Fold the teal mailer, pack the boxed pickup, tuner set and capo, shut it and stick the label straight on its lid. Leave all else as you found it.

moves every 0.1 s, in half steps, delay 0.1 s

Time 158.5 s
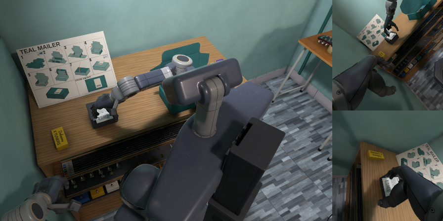C548 R438720432498600508402496521075t515502624i524592626m506592626r490541566l479539560e523687477 L423700332499600509513509401059t515490624i524416625m507416625r490460567l479462559e456710264

R421506474518470501500e440484467
R423508477520470501500e444488466
R422512481520468503500
R419512484517468507500
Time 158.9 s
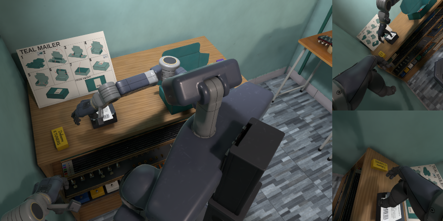C548 R420722426495598521400495498075t515502624i524592626m506592626r490541566l479539560e509683469 L423701332499600509513509401059t515490624i524416625m507416625r490460567l479462559e456710264

R421514491517470509500
R422518493517470509500
R422520495517470509500e467510465
R420522496517470510500e463508460
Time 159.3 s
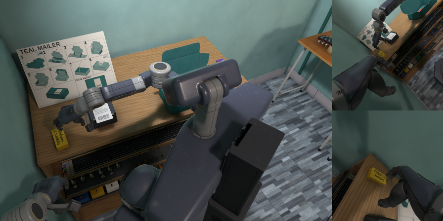C548 R402726424485594531404493474075t515502624i524592626m506592626r490541566l479539560e500685461 L423700332499600509513509401059t515490624i524416625m507416625r490460567l479462559e455710264

R419522498517470510500e462508456
R427522500517470509500
R458512500511482506500
R488504502503494505500
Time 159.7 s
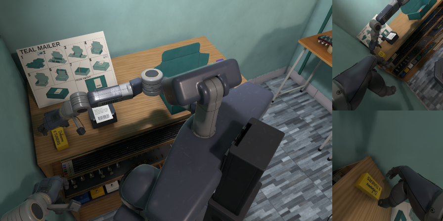C548 R385730424473589537411492455075t515502625i524592626m506592626r490541566l479539560e492686452 L423701332499600509513509401059t515490624i524416625m507416625r490460567l479462559e456710264

R502498502
hold
hold
hold
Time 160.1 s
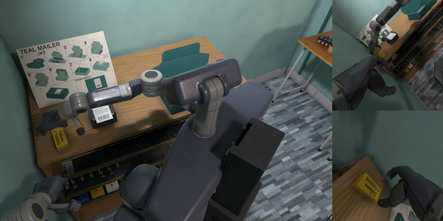C548 R383730424471588538413491452075t515502624i524592626m506592626r490541566l479539560e492687451 L423700332499600509513509401059t515490624i524416625m507416625r490460567l479462559e456710264

R504528501500502500500
R508556501
R506558499500502500500
R504546501
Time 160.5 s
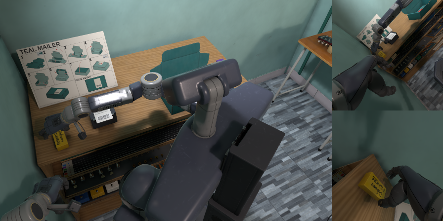C548 R384738424471588538412492453075t515502625i524592626m506592626r490541566l479539560e492691451 L423701332499600509513509401059t515490624i524416625m507416625r490460567l479462559e456710264

R504542499
R504540499
R502524500
hold
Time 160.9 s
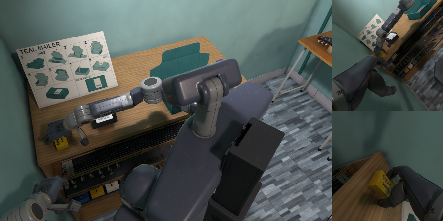C548 R384748424471588538412492454075t515502624i524592626m506592626r490541566l479539560e492696449 L423701332499600509513509401059t515490624i524416625m507416625r490460567l479462559e456710264

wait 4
R504496501
hold
hold
hold
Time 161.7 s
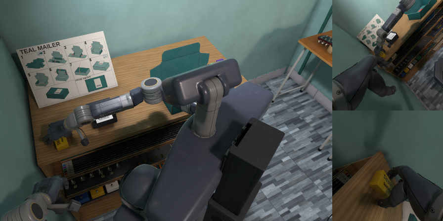C548 R384748424471588538412491453075t515501624i524592626m506592626r490541566l479539560e492696449 L423700332499600509513509401059t515490624i524416625m507416625r490460567l479462559e456710264

Rt500504500i500496500m500495500
hold
Rt500504500i500495500m500495500
Rt500504500i500495500m500495500
Rt500504500i500495500m500495500
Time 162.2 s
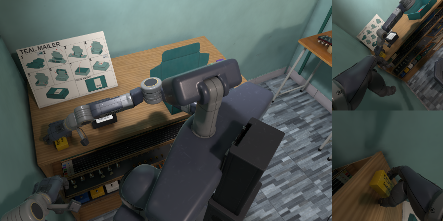C548 R384748424471588538412491453067t515505624i524588625m506587626r490541566l479539560e492696449 L423701332499600509513509401059t515490624i524416625m507416625r490460567l479462559e456710264

Rt500504500i500495500m500495500
Rt500504500i500495500m500495500
Rt500504500i500495500m500495500
Rt500504500i500495500m500494500
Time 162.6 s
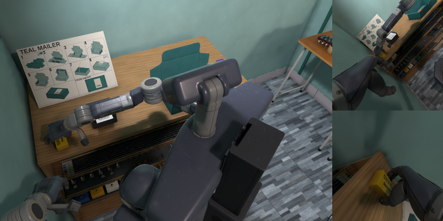C548 R384748424471588538412491453055t515510624i524580625m506580626r490541566l479539560e492696449 L423701332499600509513509401059t515490624i524416625m507416625r490460567l479462559e456710264

Rt500504500i500495500m500494500
Rt500504500i500495500m500494500
Rt500499500i500494500m500500499
Rt500503500i500498500m500497499
R504498503t501512499i499496499m500494498r500500498l500500498
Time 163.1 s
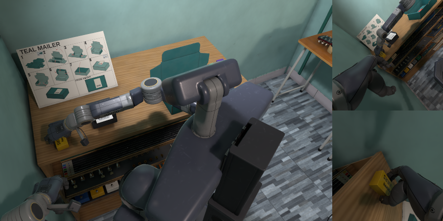C548 R384748424471588538412491453048t515512625i524574626m506576626r490541566l479539560e492696449 L423701332499600509513509401059t515490624i524416625m507416625r490460567l479462559e456710264

Rt501520497i499493498m500490497r500500497
Rt501522496i499491498m500489497r500500497l501500497
Rt501522496i499490498m499488497r500500497
Rr500500497l501501498
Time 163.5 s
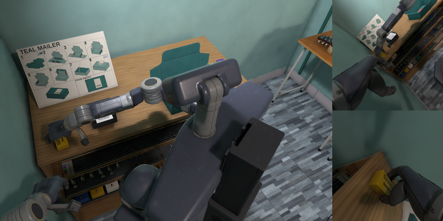C548 R384748424471588538412492453045t515515624i524574625m507575625r490541563l479539557e492696449 L423701332499600509513509401059t515490624i524416625m507416625r490460567l479462559e456710264

Rr500500497l501501498
Rr500500497l500500498
Rl500500498
R502478500r500501497l500500498e498484502
R502444500e497468506
R508420499l500501498e502462512
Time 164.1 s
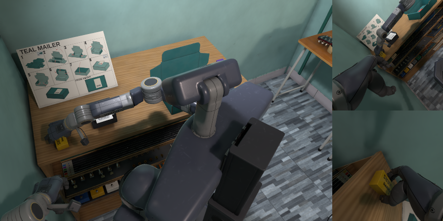C548 R384746424471588538412492453045t515514624i524574625m506574625r490541558l479540553e492695450 L423701332499600509513509401059t515490624i524416625m507416625r490460567l479462559e456710264

R520414499500498500500e509464520
R540420504500496500500r500501499e525466536
R564428505498490500500e541468552
R582436508500488500500
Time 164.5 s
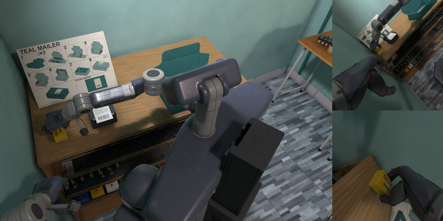C548 R387731424470588538413491452045t515514624i524574625m506574625r490541557l478541551e495687455 L423700332499600509513509401059t515490624i524416625m507416625r490460567l479462559e456710264

R588440509500486500500
R588444507500486498500
R588444507500488498500
R588444507498488498500e561474539
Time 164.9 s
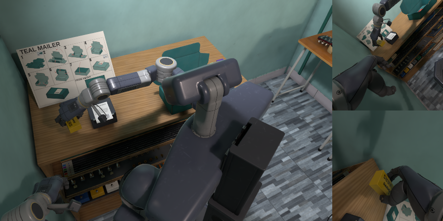C548 R406716426466588535418491443045t515514624i524574625m506574625r490542556l478541551e508682468 L423700332499600509513509401059t515490624i524416625m507416625r490460567l479462559e456710264

R588444509498486498500
R568456506500490500500
R534480503
hold
